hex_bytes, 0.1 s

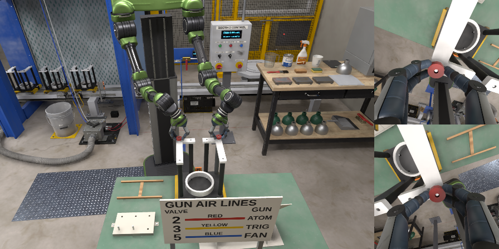R -59 876 1156, -1 100 1, -98 -1 21, 22, tips 0 -21 145, 12 19 146, -12 19 146. L 166 876 1164, 1 100 0, -95 1 -30, 23, tips 0 21 145, 12 -18 146, -12 -20 146. Base. Camera 1221, -1 56 83, 100 2 0

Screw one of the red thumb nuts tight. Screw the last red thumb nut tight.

800800800809806961F058008008008008008008008008008008008007F37FE963EF7800800800800800800800800800800800800
